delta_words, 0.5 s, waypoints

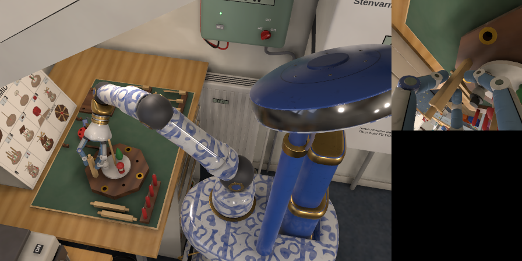R -353 1162 823, -20 81 -56, 95 30 9, 29, tips 0 -23 146, 19 11 146, -19 11 146. Base. Camera 2062, 0 77 64, 100 0 0

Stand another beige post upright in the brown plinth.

R right 1 up 56 away 3 tipaway 2 close 3t500502499i498499499m503498499 B500500500
